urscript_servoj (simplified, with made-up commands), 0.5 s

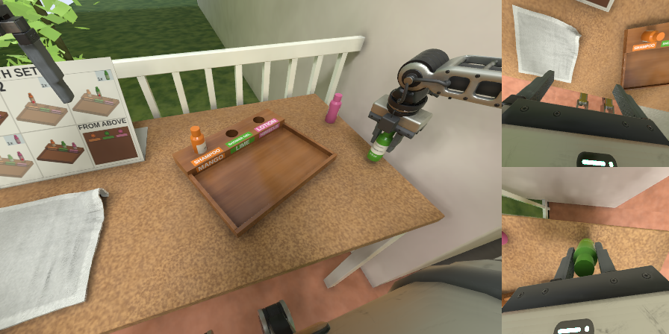R joints 109 83 -118 98 -101 80 -90, 394 -511 74, 6 -20 -98, -96 -27 0, 36. L joints 127 39 -106 89 118 -99 48, 449 196 302, 0 0 -100, 0 -100 0, 110. Torso joints 363. Base. Head -19 48. Camera 115 -26 435, 64 -22 -74, -33 -95 0
right: servoj([1.9030, 1.4573, -2.0631, 1.7027, -1.7688, 1.4020, -1.5759])
right: rq_move(171)
left: servoj([2.2140, 0.6857, -1.8496, 1.5619, 2.0592, -1.7200, 0.8430])
left: rq_move(0)
set_torso([0.363])
set_base([0.000, 0.000, 0.0000])
set_head([-0.3313, 0.8307])

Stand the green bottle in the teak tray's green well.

right: servoj([1.9296, 1.2468, -2.0503, 1.7300, -1.6945, 1.4224, -1.5330])
right: rq_move(175)
left: servoj([2.2127, 0.6870, -1.8504, 1.5649, 2.0580, -1.7175, 0.8440])
set_torso([0.364])
set_base([0.000, 0.000, -0.0002])
set_head([-0.3285, 0.8282])
